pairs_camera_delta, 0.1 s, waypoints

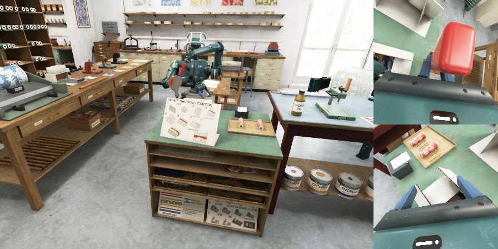R 178 -257 1875, 59 79 -17, -65 33 -69, 100. L -52 -424 1802, -38 91 -18, -92 -38 1, 22. Base. Camera 786, 1 -90 -44

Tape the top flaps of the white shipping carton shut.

R: position x=-1 y=+45 z=+22 rotation rx=-1.1 ry=+4.2 rz=+1.6 grip=-16 | L: position x=-10 y=+22 z=+22 rotation rx=-1.4 ry=+3.1 rz=-5.3 grip=-22 | base forward=+0 left=+0 turn_left=+0.0
